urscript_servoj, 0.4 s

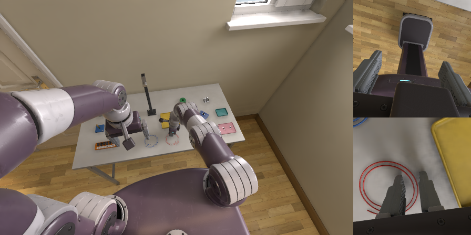R joints -6 101 -3 56 19 23 98, 525 -110 814, 5 14 -99, 95 -32 0, 25. L joints -28 -7 3 130 0 53 28, 277 76 1312, 0 0 -100, 0 -100 0, 94. Torso joints 930. Camera 11 -18 1794, 54 -14 -83, -25 -97 0
servoj([-0.1063, 1.7698, -0.0497, 0.9711, 0.3333, 0.4096, 1.7043]) # right
rq_move(188) # right
servoj([-0.4841, -0.1181, 0.0596, 2.2760, 0.0000, 0.9245, 0.4840]) # left
rq_move(0) # left
set_torso([0.930])

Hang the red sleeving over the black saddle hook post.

servoj([-0.1070, 1.7718, -0.0498, 0.9693, 0.3339, 0.4098, 1.7041]) # right
rq_move(255) # right
servoj([-0.4843, -0.1191, 0.0591, 2.2765, -0.0001, 0.9254, 0.4843]) # left
